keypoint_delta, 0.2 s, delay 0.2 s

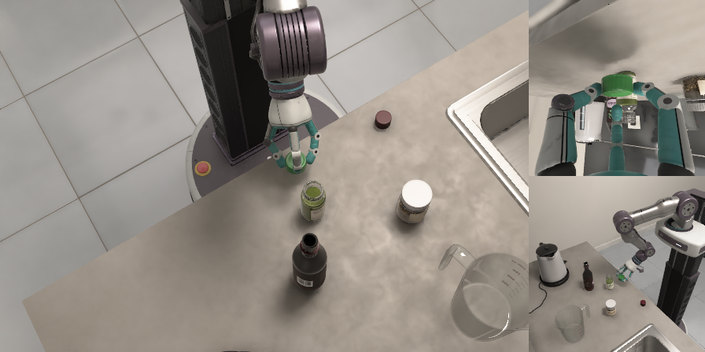R -7 1128 513, 9 74 -66, 91 -34 -25, 36, tips 0 -26 123, 24 14 124, -17 10 122. Camera 1195, -5 92 40, 100 6 0

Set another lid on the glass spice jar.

R493427455509495497481505502t500507498i491495498m500499500
